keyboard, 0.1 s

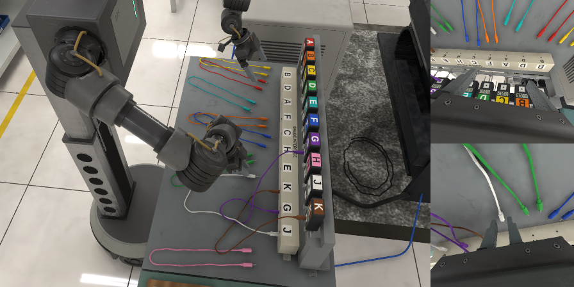R 114 1133 718, 49 87 -4, 8 0 100, 22. L 165 952 1045, 51 84 -19, 35 0 94, 110. Base. Camera 1178, 0 81 59, 100 -1 0

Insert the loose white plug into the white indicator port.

R> d4 f7
